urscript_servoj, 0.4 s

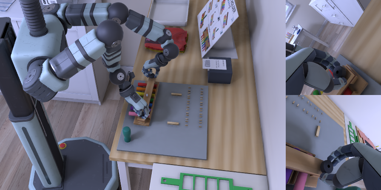R joints 124 -8 39 126 63 9 73, 412 -137 856, 0 0 -100, 74 -67 0, 27, tips 13 19 104, 21 60 105, 5 58 105, -8 36 46. L joints 105 -17 -8 54 -49 -85 -147, 485 105 854, 0 0 -100, 91 -42 0, 24, tips 13 -20 105, 21 -57 105, 5 -55 105, -8 -36 48. Torso joints 711. Base. Camera 379 -1062 1908, 4 70 -71, 100 -9 -4
servoj([2.1691, -0.1470, 0.6788, 2.1978, 1.0917, 0.1626, 1.2822]) # right
rq_move(168) # right
set_thumb([0.013, 0.019, 0.104]) # right
set_index([0.021, 0.060, 0.105]) # right
set_middle([0.005, 0.058, 0.105]) # right
set_ring([-0.008, 0.036, 0.046]) # right
servoj([1.8354, -0.2969, -0.1429, 0.9502, -0.8524, -1.4828, -2.5670]) # left
rq_move(180) # left
set_thumb([0.013, -0.020, 0.105]) # left
set_index([0.021, -0.057, 0.105]) # left
set_middle([0.005, -0.055, 0.105]) # left
set_ring([-0.008, -0.036, 0.048]) # left
set_torso([0.711])
set_base([0.000, 0.000, 0.0000])

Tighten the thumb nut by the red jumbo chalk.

servoj([2.2286, 0.0720, 0.5057, 2.3604, 0.6950, 0.6413, 0.4358]) # right
rq_move(154) # right
set_thumb([0.013, 0.016, 0.104]) # right
set_index([0.020, 0.061, 0.105]) # right
set_middle([0.005, 0.061, 0.105]) # right
set_ring([-0.008, 0.034, 0.053]) # right
servoj([1.8374, -0.1378, 0.0463, 0.9825, -0.6950, -1.4686, -2.3549]) # left
rq_move(158) # left
set_thumb([0.013, -0.016, 0.105]) # left
set_index([0.021, -0.061, 0.105]) # left
set_middle([0.005, -0.059, 0.105]) # left
set_ring([-0.008, -0.035, 0.048]) # left
